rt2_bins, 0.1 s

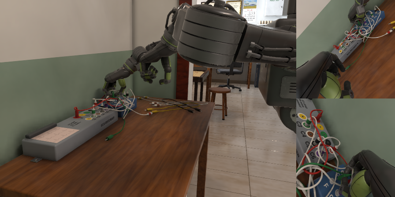R 692 -76 85, 19 -8 -98, 85 52 12, 2, tips 17 33 108, 19 55 109, 7 45 63, -10 42 56, -22 42 51. L 424 152 193, -1 0 -100, -97 25 1, 13, tips 17 -27 107, 17 -67 108, 6 -43 74, -10 -40 66, -21 -39 59. Base. Camera 202 892 333, 31 -92 -23, -95 -32 1

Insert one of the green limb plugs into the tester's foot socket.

0 128 128 127 128 128 128 255 128 128 128 128 128 128 128 128 128 128 128 128 128 128 128 128 128 128 128 128 128 219 128 128 128 128 128 128 128 128 128 128 128 128 128 128 128 128 128 128
